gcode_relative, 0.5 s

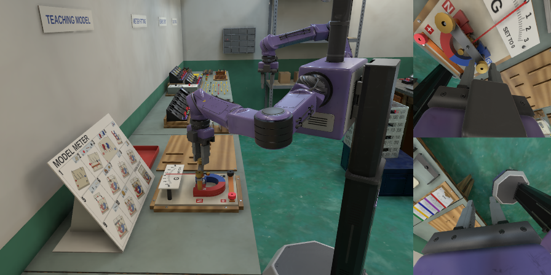R 420 -245 244, 0 0 -100, -97 -22 0, 35. L 371 417 101, 0 0 -100, 97 -23 0, 34. Base. Camera -219 1217 558, 54 -77 -35, -82 -57 -2

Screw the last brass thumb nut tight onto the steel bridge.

T2 G91 G1 X-0.3 Y0.2 Z-0.3 A0.0 B0.1 C-5.5 S0.0
